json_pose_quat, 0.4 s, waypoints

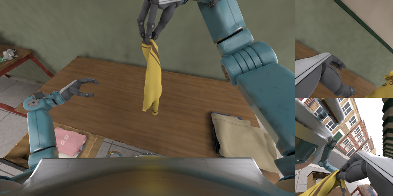R 424 -2 1303, -28 40 -87, -50 71 49, 0, tips 19 38 126, 21 51 126, 3 46 123. L 443 275 1059, 4 -98 -19, -100 -4 -3, 64, tips 15 -7 125, 21 -86 125, 4 -86 125. Base. Head 0 55. Camera 113 0 1440, 57 0 -82, 0 -100 0
{"right": {"position": [0.424, -0.002, 1.303], "rotation": [0.074, 0.292, -0.923, -0.240], "gripper": 0.000, "thumb": [0.019, 0.038, 0.126], "index": [0.021, 0.051, 0.126], "middle": [0.003, 0.046, 0.123]}, "left": {"position": [0.443, 0.275, 1.059], "rotation": [0.433, 0.548, -0.543, 0.466], "gripper": 0.064, "thumb": [0.015, -0.007, 0.125], "index": [0.021, -0.086, 0.125], "middle": [0.004, -0.086, 0.125]}, "base": [0.000, 0.000, 0.000], "head": [-0.001, 0.960]}

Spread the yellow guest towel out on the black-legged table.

{"right": {"position": [0.404, 0.013, 1.303], "rotation": [0.089, 0.411, -0.886, -0.197], "thumb": [0.021, 0.080, 0.103], "index": [0.018, 0.023, 0.111], "middle": [0.005, 0.038, 0.118]}, "left": {"position": [0.431, 0.282, 1.055], "rotation": [0.491, 0.506, -0.502, 0.501], "thumb": [0.015, -0.007, 0.124], "index": [0.021, -0.087, 0.125], "middle": [0.005, -0.087, 0.125]}}
